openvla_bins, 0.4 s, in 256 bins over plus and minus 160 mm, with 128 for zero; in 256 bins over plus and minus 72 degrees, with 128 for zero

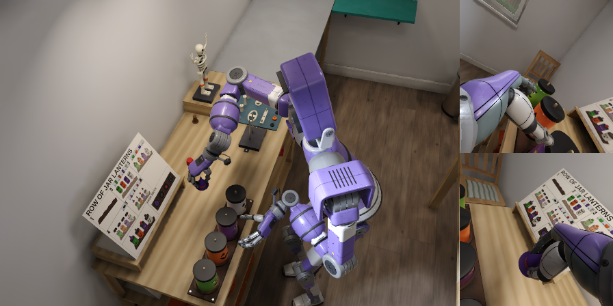R -118 120 1646, 6 64 77, -93 31 -18, 23, tips 15 26 124, 24 65 126, 7 64 125, -10 43 56. L 49 299 1555, -90 23 36, 6 -77 63, 96, tips 15 9 124, 21 -103 125, 4 -103 125, -12 -103 121. Base. Camera 1552, -6 -64 -77

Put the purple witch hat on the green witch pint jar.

142 197 73 127 121 120 24 128 128 128 128 128 128 128 128 128 128 128 128 128 128 128 128 128 128 255 128 128 128 128 128 128 128 128 128 128 128 128 128 128 128
